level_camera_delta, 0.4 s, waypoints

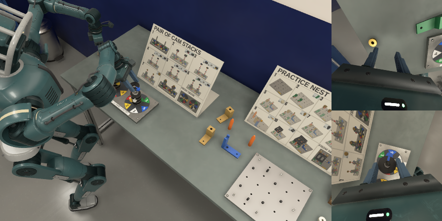R -152 883 795, 43 90 -11, -25 0 -97, 49. L -372 952 1121, -4 100 -1, 31 0 -95, 47. Base. Camera 1038, 0 81 59, 100 0 0

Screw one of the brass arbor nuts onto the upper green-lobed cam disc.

R500500500500500500490 L476535548502469496500 B500500500
